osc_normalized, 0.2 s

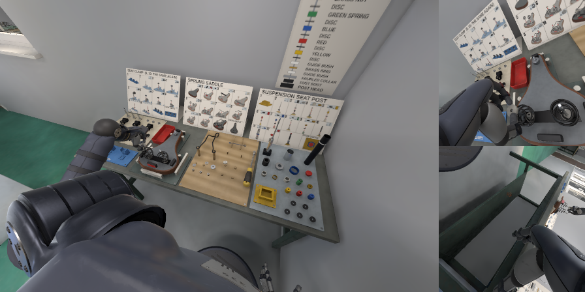R 229 -164 702, 95 -2 -30, -5 98 -22, 96, tips 15 -12 123, 21 106 124, 4 106 125, -13 107 122, -28 104 102. L 321 587 929, 0 0 -100, -80 -60 0, 9, tips 18 -30 107, 18 -62 108, 6 -45 62, -10 -43 56, -22 -41 51. Head 32 49. Camera 117 41 1447, 56 35 -75, 52 -85 0

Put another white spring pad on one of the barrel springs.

[0.000, 0.000, 0.000, 0.000, 0.000, 0.000, -1.00, 0.000, 0.000, 0.000, 0.000, 0.000, 0.000, 0.000, 0.000, 0.000, 0.000, 0.000, 0.000, 0.000, 0.000, 0.000, 0.004, 0.000, -0.015, 0.000, 0.000, 0.000, 1.00, 0.000, 0.000, 0.000, 0.000, 0.000, 0.000, 0.000, 0.000, 0.000, 0.000, 0.000, 0.000, 0.000, 0.000, 0.000, 0.000, 0.000]
